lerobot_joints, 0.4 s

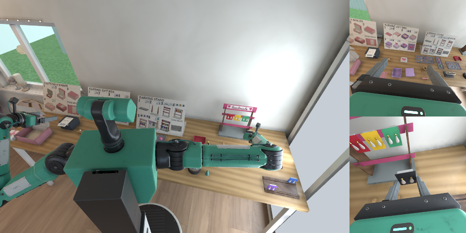R joints 72 98 -108 82 -51 6 -33, 475 -810 122, 74 -20 -64, -25 -97 1, 47. L joints -18 58 80 138 -77 93 7, 337 452 488, 80 -29 -53, -34 -94 0, 110. Torso joints 678. Base. Camera -412 -236 1096, 76 -2 -65, -3 -100 -2
{"right_j1.pos": 72.2, "right_j2.pos": 97.7, "right_j3.pos": -107.6, "right_j4.pos": 81.7, "right_j5.pos": -51.3, "right_j6.pos": 6.3, "right_j7.pos": -33.2, "right_grip.pos": 43, "left_j1.pos": -18.4, "left_j2.pos": 58.5, "left_j3.pos": 79.8, "left_j4.pos": 138.0, "left_j5.pos": -77.2, "left_j6.pos": 92.6, "left_j7.pos": 7.3, "left_grip.pos": 100, "t1.pos": 678.4, "forward.pos": 0.0, "left.pos": 0.0, "turn_left.pos": 0.0}

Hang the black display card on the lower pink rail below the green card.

{"right_j1.pos": 59.2, "right_j2.pos": 87.5, "right_j3.pos": -93.2, "right_j4.pos": 73.0, "right_j5.pos": -70.9, "right_j6.pos": 8.5, "right_j7.pos": -11.6, "right_grip.pos": 41, "left_j1.pos": -18.3, "left_j2.pos": 58.5, "left_j3.pos": 79.9, "left_j4.pos": 138.0, "left_j5.pos": -77.0, "left_j6.pos": 92.8, "left_j7.pos": 7.3, "left_grip.pos": 100, "t1.pos": 678.3, "forward.pos": -0.1, "left.pos": 0.0, "turn_left.pos": 0.0}
